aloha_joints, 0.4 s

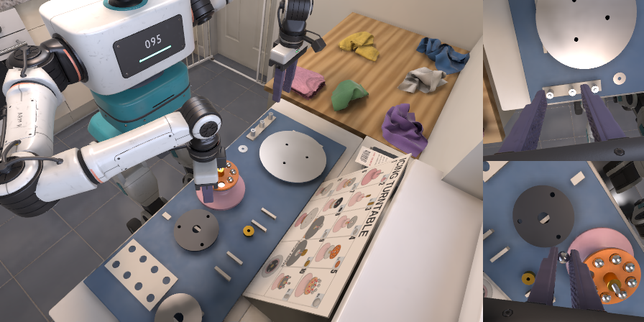R joints 89 33 -83 103 -90 97 22, 442 -124 128, 0 0 -100, -74 67 0, 17. L joints 131 59 -121 119 -70 86 -123, 380 269 186, 0 0 -100, 6 -100 0, 50. Torso joints 330. Base. Camera 735 -376 746, -38 49 -78, 76 65 4
[2.286, 1.035, -2.106, 2.084, -1.227, 1.495, -2.146, 0.39, 1.548, 0.583, -1.442, 1.801, -1.564, 1.692, 0.379, 0.13, 0.330, 0.000, 0.000, 0.000]

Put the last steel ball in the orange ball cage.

[2.286, 1.035, -2.105, 2.084, -1.227, 1.494, -2.146, 0.39, 1.550, 0.421, -1.446, 1.753, -1.567, 1.688, 0.493, 0.12, 0.331, 0.000, 0.000, 0.000]
